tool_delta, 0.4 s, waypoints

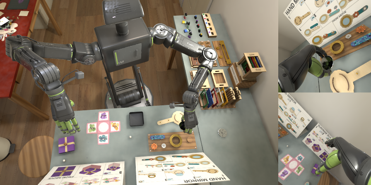R -266 719 228, 1 100 1, 29 1 -96, 96, tips 15 -12 123, 21 106 124, 4 106 125, -13 107 122, -28 104 102. L 291 1061 281, 1 100 0, -19 0 98, 52, tips 15 -11 124, 24 -78 126, 6 -77 125, -10 -43 56, -22 -42 51. Base. Camera 1940, 1 90 43, 100 -1 0

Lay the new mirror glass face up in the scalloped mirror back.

R502501500500500500500 L498499501500500500486t500487499i499506499m500506499r500500500l500500500 B499446523
